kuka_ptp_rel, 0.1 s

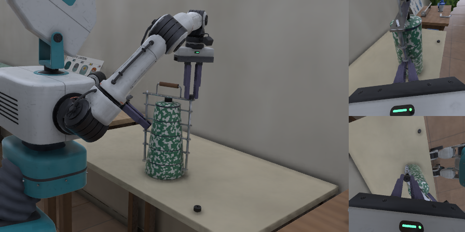R joints 140 15 -132 63 -38 95 146, 512 -155 312, 0 0 -100, -92 40 0, 22. L joints 39 23 -27 130 -123 87 4, 449 6 173, 43 -70 -58, -85 -52 0, 8. Torso joints 243. Base. Camera -464 -1113 588, 66 70 -25, 74 -67 6

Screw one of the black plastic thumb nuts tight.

R: GRIP(32.7)
L: GRIP(0.0)
